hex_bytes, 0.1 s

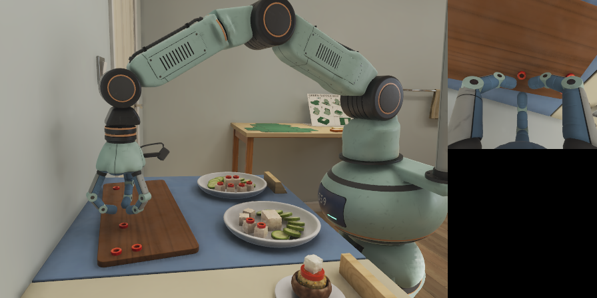R -200 261 602, -1 100 0, 5 0 -100, 22, tips 0 -19 133, 17 10 132, -17 9 132. Base. Camera 309, 1 20 98, 100 -3 0

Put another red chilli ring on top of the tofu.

80180184D800800800CFF800800800800800800800800800800800800
